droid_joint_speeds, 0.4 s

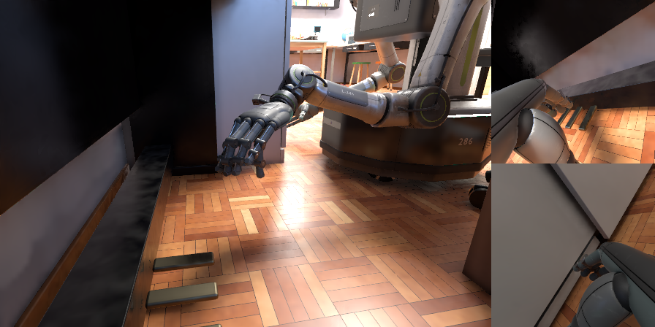R joints -42 18 111 53 -5 52, 313 -384 126, 75 56 -35, 51 -83 -22, 114, tips 18 -13 147, 25 124 148, 5 125 149, -15 125 145, -33 123 122. L joints 16 10 91 -34 -66 51, 694 422 174, 27 26 -93, -68 -63 -37, 114, tips 18 13 147, 25 -124 148, 5 -125 149, -15 -125 145, -33 -122 123. Torso joints 152. Camera 787 958 376, -17 -93 -33, -98 18 -1

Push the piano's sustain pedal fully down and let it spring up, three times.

done
